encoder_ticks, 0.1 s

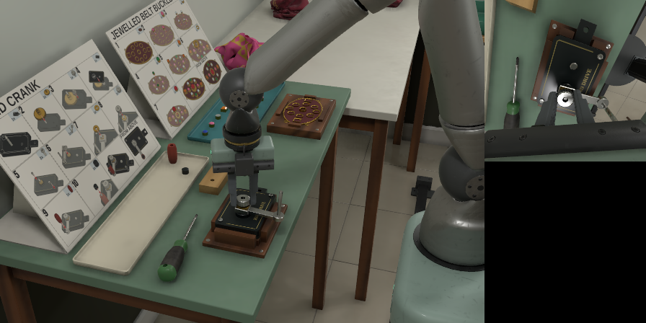R joints -13 13 0 120 0 47 79, 440 92 82, 0 0 -100, -91 -41 0, 25. Torso joints 463. Camera 129 976 729, 28 -81 -52, -95 -32 -1
1903,2196,2051,3418,2046,2578,2945,25,463

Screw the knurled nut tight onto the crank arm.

1856,2197,1999,3417,2062,2578,3260,0,463
